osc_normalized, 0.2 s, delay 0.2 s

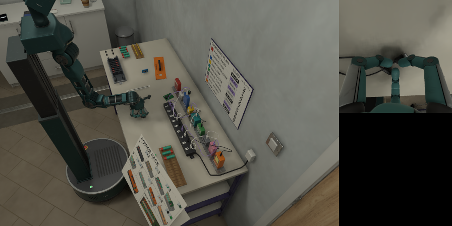R 406 -101 12, 11 -12 -99, -33 -94 8, 16, tips 0 -16 136, 14 8 137, -14 8 137. Base. Camera 221 -1145 1298, 22 60 -77, 94 -34 1

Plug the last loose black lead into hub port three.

[0.002, -0.002, -0.048, 0.000, 0.000, 0.000, 0.78, 0.000, 0.000, 0.000, 0.000, 0.000, 0.000, 0.000, 0.000, 0.000, 0.000, 0.000, 0.000]
